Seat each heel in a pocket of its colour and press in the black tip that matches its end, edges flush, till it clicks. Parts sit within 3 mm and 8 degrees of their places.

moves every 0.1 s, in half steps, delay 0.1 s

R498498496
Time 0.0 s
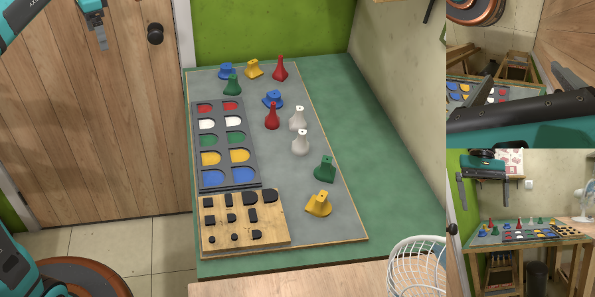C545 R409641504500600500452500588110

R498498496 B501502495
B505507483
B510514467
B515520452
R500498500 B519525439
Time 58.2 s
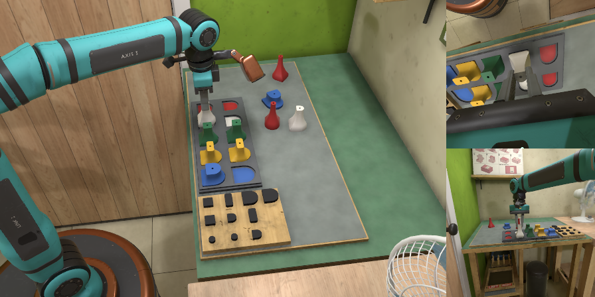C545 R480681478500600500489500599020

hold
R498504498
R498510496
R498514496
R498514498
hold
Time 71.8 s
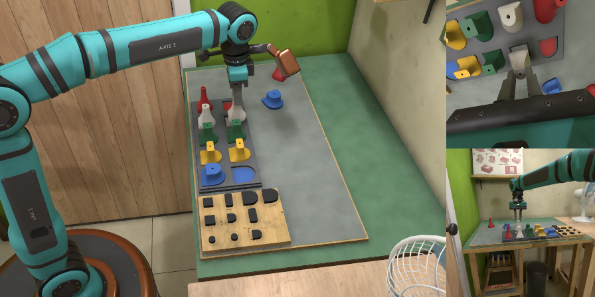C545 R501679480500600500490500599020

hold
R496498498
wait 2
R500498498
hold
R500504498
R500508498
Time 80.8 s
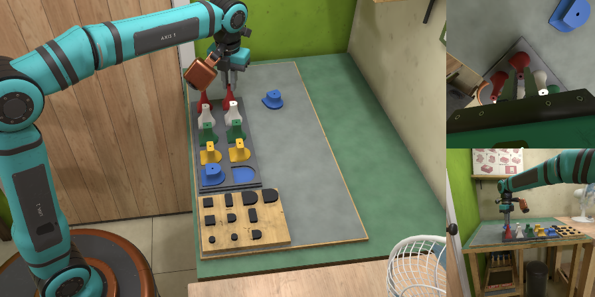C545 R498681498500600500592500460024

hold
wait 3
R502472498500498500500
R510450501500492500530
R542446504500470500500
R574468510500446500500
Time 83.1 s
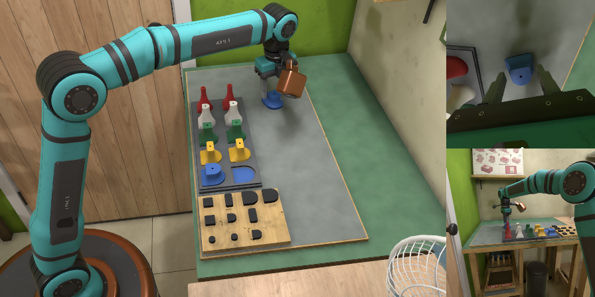C545 R531693503500600500591500541058

hold
R498498498
R498498498500500500460
R498498498500500500460
R498496498500500500460
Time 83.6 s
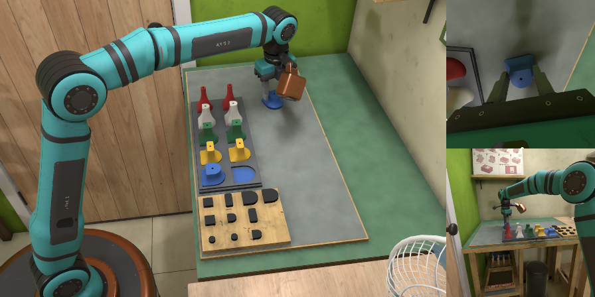C545 R531694503500600500591500541037

R498496498502500500490
R498496498502500500490
R498496498500500500490
hold
hold
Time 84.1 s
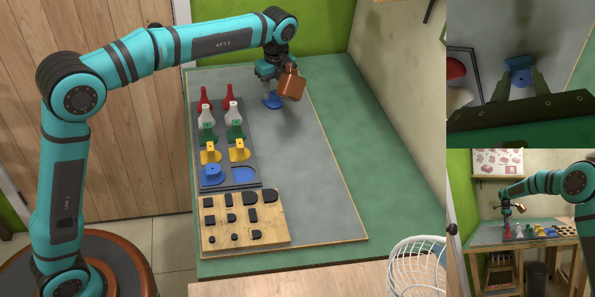C545 R531694503500600500591500541037

hold
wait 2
R495476486500494500500
R488456469500486500500
R476442435502470500500
R465444406502456500500
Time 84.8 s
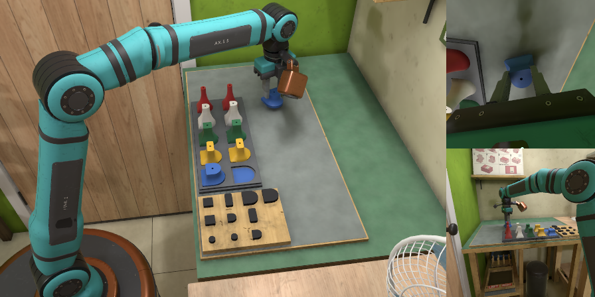C545 R529688498500600500588500548037

R460450386500448500500
R457454379498444498500
R459460379498444498500
R457460377500442500500
R457464377500442500500
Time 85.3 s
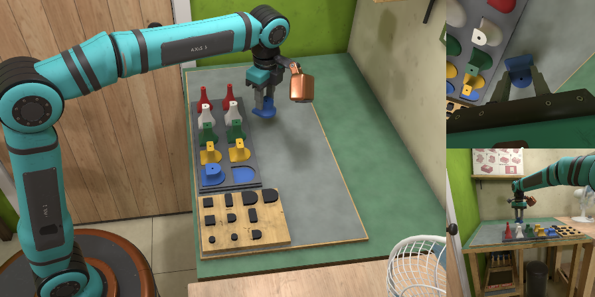C545 R520678472500600501559499581037

R457466375500442500500
R455472375498442498500
R455478375498442500500
R455490375498442500500
R457508379500444500500
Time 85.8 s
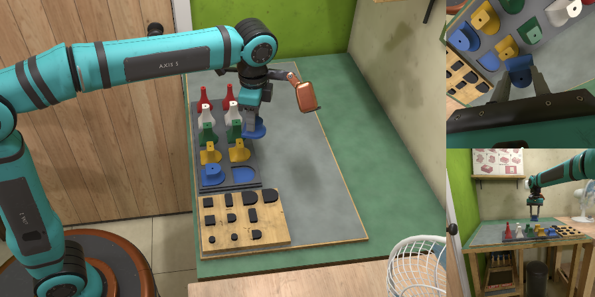C545 R510673444500600501516500599037

R464542396500452500500
R470568420498462500500
R483576453498476500500
R491564477
R496536492
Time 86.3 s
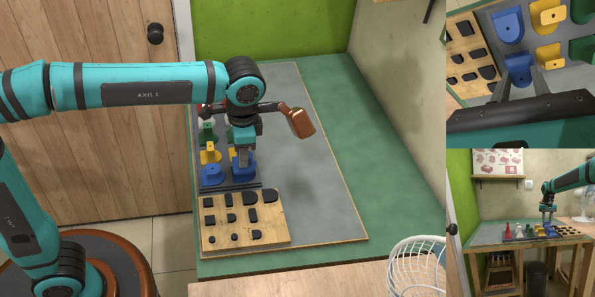C545 R504686428500600500489500599037

R498514498
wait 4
R498498500
R498498502
hold
hold
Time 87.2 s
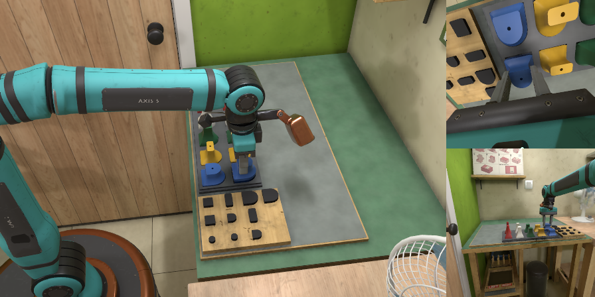C545 R504689428500600500489500599037

hold
R498504500
R498510498
R498516498
R498514498
R498508500
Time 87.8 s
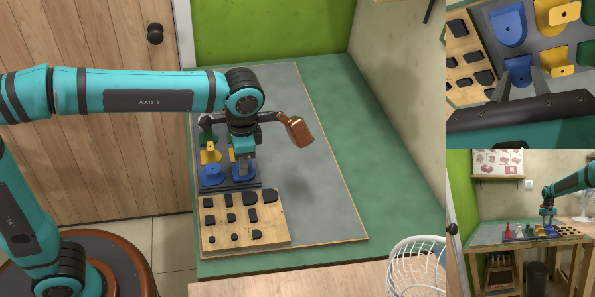C545 R504690428500600500489500599037

hold
hold
R498500500500500500514
hold
hold
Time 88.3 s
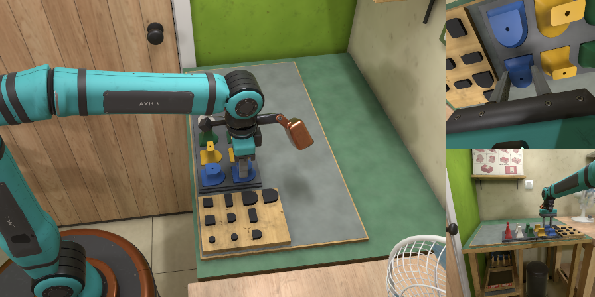C545 R504692428500600500489500599051

hold
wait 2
R500470498
R505448490
R524444465
R544466438
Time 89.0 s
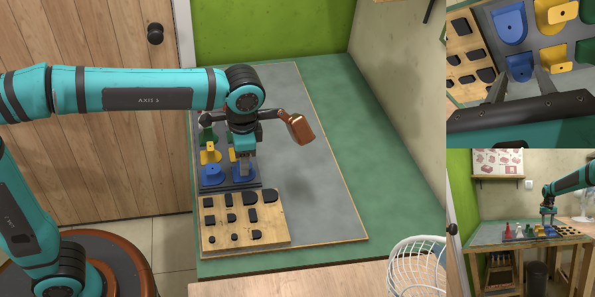C545 R506685426500600500489500599051

R565498418
R567522414
R554536429
R535538454
R515526477
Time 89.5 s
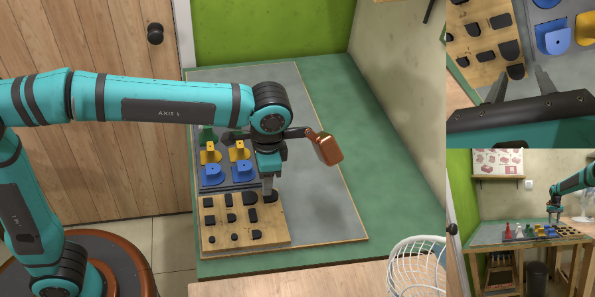C545 R519689410500600501489499599051

hold
hold
hold
R498510500
R498522500
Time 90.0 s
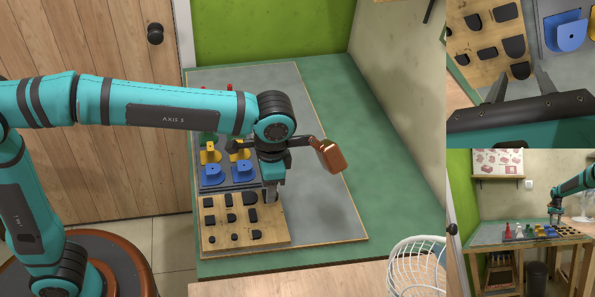C545 R519691409500600500489500599051

R498528500
R498522500
R498512500
hold
hold
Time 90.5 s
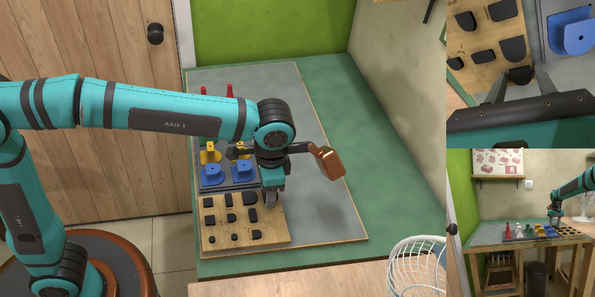C545 R519696409500600500489500599051

R498498500500500500460
R498498500500500500460
R498498500500500500461
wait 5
R498468500
R494440504
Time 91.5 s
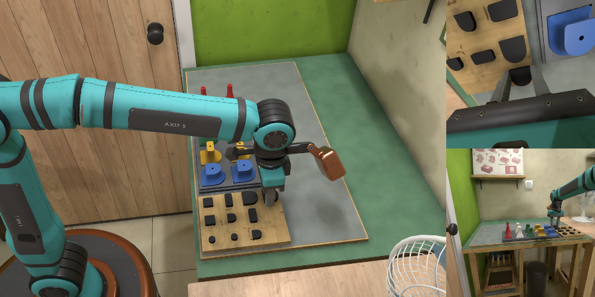C545 R519696409500600500489500599037

R479424525
R459434550
R440452577
R431468588500498500500
R437492579
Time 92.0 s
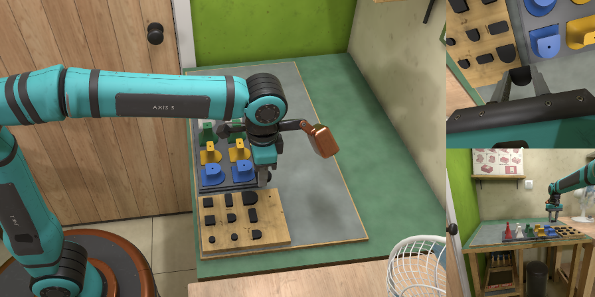C545 R512683418500600500489500599037

R455508558
R474514531
hold
hold
hold
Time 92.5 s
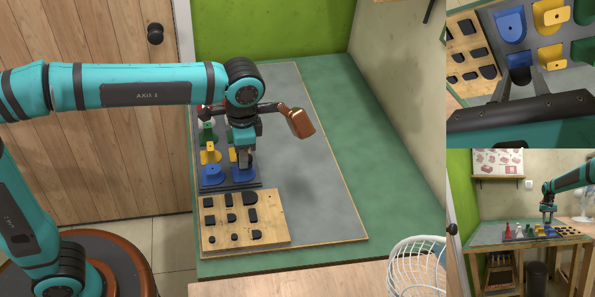C545 R504684428500600500489500599037

R498502498
R498506498
R498512498
R498516500
R498512500
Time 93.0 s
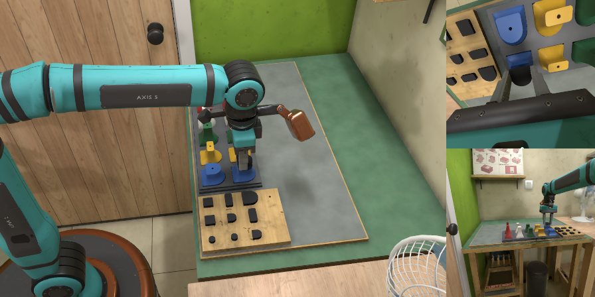C545 R504686428500600500489500599037

hold
hold
hold
R500508500
R500514500
R500520500
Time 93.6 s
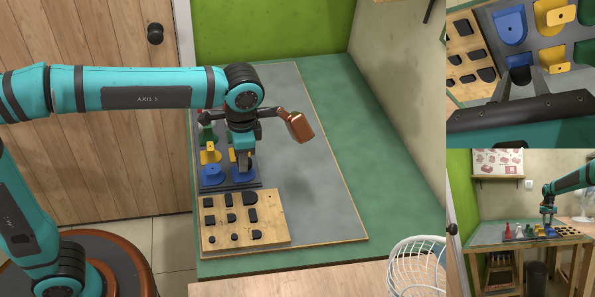C545 R504687428500600500489500599037

R498524500
R498522500500502500500
hold
hold
hold
R500508500
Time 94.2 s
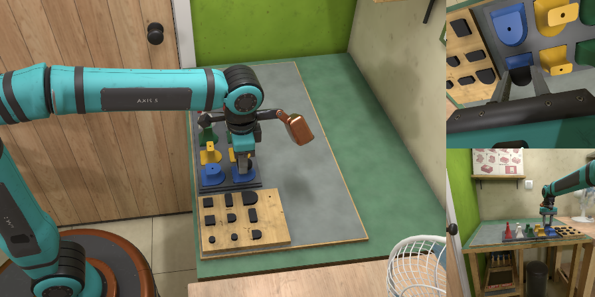C545 R504688428500600500489500599037

R500502500500500500512
R498500500
R498500500
hold
hold
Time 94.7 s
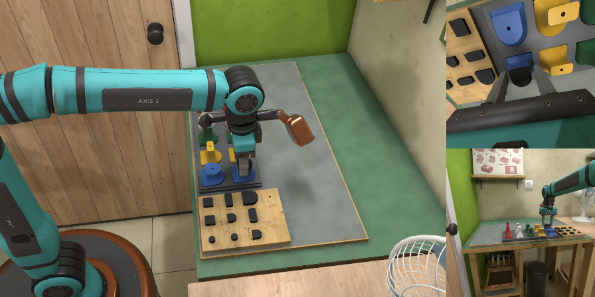C545 R504689428500600500489500599049

hold
R498472494
R499452486500500500494
R502452460
R508476434
R509512412
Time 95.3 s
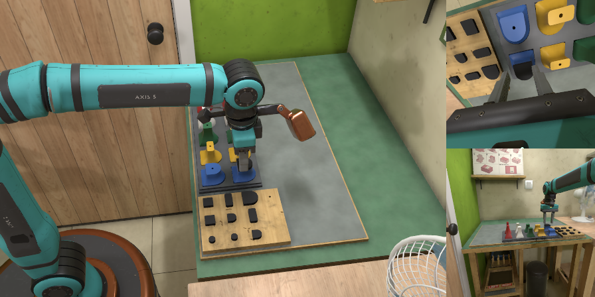C545 R505682424500600500489500599043

R509536406
R506548426
R505544454
R501528480
hold
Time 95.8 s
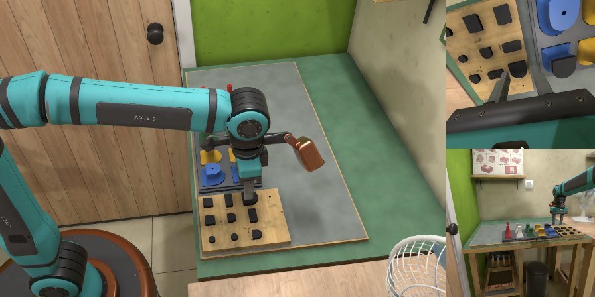C545 R507689408500600501489499599043

hold
hold
R498508500
R498520500
R498526500
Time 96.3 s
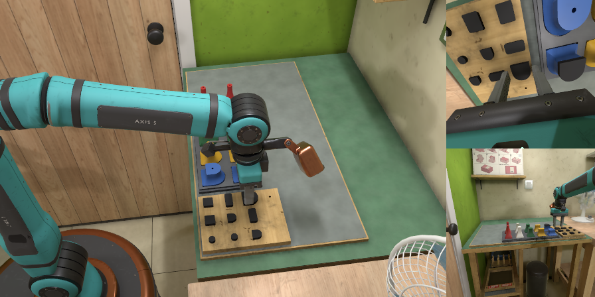C545 R507692407500600500489500599043

R498522500
R498512500
hold
hold
R498498500500500500460
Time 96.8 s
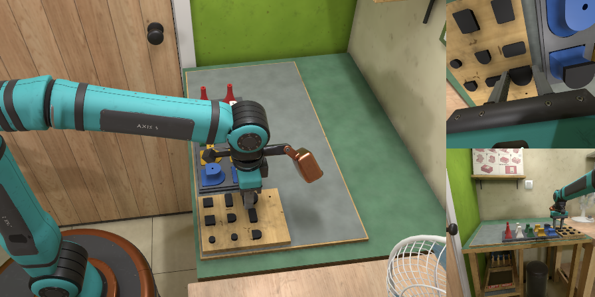C545 R507696407500600500489500599043

R498498500500500500460
R498498500500500500463
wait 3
R498474500
R494448504
R479424515
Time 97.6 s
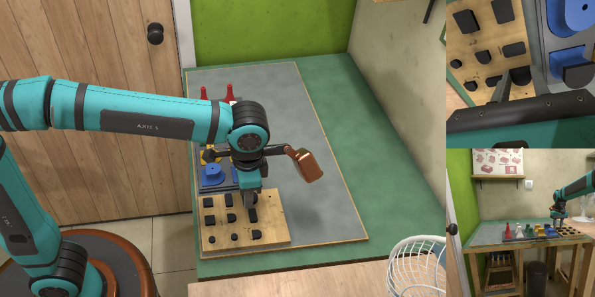C545 R507694407500600500489500599037

R460420532
R437434551
R422458566500502500500
R414482569
R418498565
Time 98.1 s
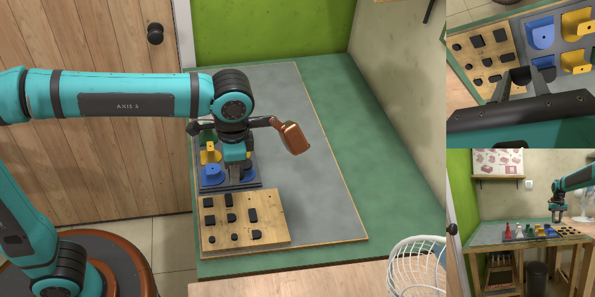C545 R497681415501600500490500599037

R437514549
R460524532502502502500
R481520515
hold
hold
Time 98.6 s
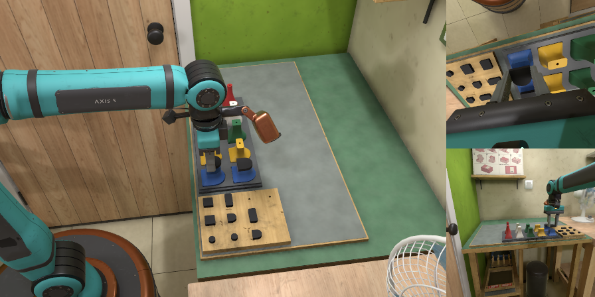C545 R485684426500600500491500600037

R498498500
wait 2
R498502500
R498508500
R498514500
R498516500
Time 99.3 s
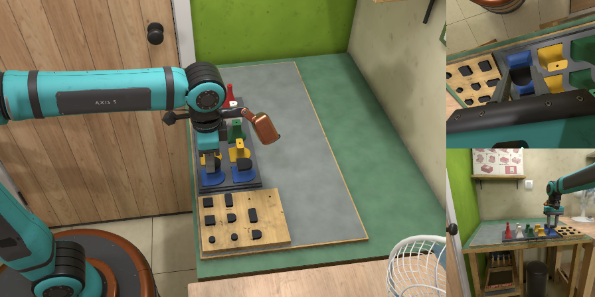C545 R485685426500600500491500600037

hold
R496506500
hold
hold
hold
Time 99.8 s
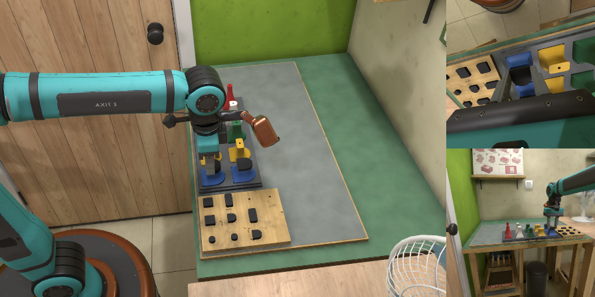C545 R485686426500600500491500600037

R498508500
R498514500
R498520500
R498524500
hold
hold
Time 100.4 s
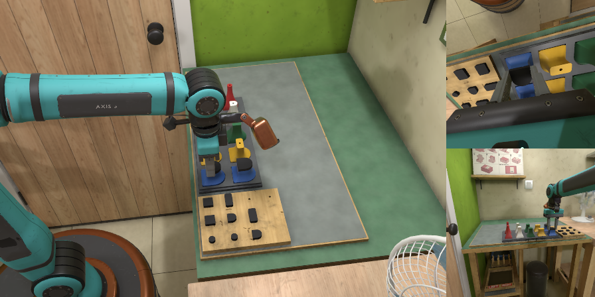C545 R485688426500600500491500600037

hold
R498508500
R498502500500500500512
R498500500
hold
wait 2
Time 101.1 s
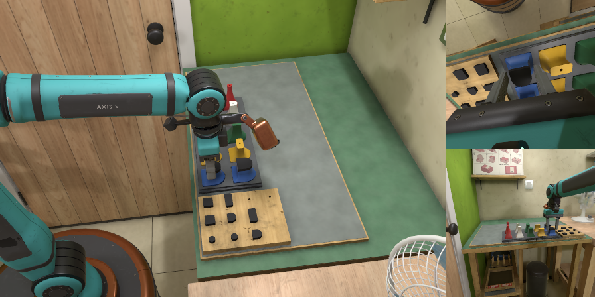C545 R485688426500600500491500600049

hold
R500478494
R505460486
R522462459500498500500
R538482430
R549510411500498500500
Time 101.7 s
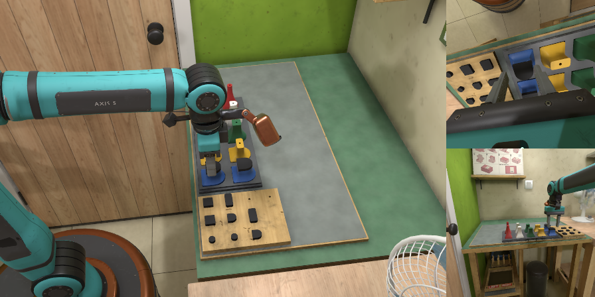C545 R487683421500600500491500600049

R549526411500498500500
R536538432
R520542459498498500500
R507530482
hold
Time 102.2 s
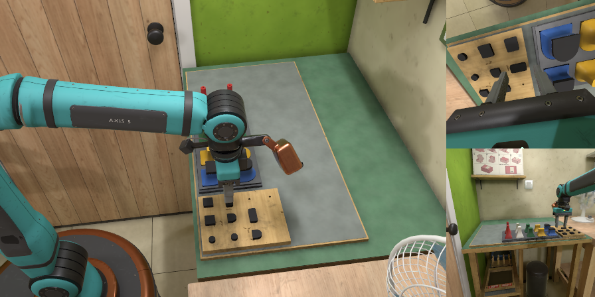C545 R495689407500600501489499599049

hold
hold
R498508502
R498520502
R498526500
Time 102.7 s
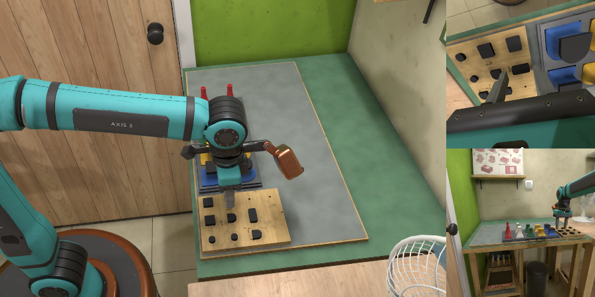C545 R496693406500600500489500599049

R496522500
R498512500
hold
hold
R498498500500500500460
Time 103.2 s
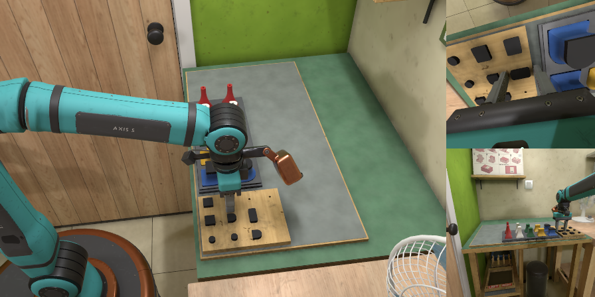C545 R496696406500600500489500599049

R498498500500500500460
R498498500500500500460
R498498500500500500490
R498496500500500500490
R498496500500500500490
hold
R498498500
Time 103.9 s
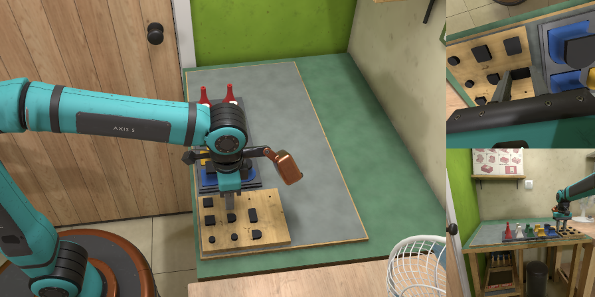C545 R496696406500600500489500599035

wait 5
R498474500
R496448504
R491424522
R483418545
R476430573
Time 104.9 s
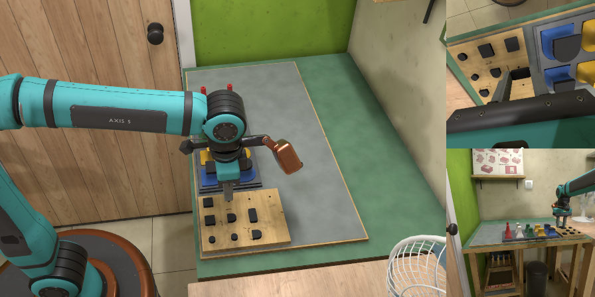C545 R495685409500600500489500599035

R469448594
R466468606
R464480610502500500500
R466492606
R466502598
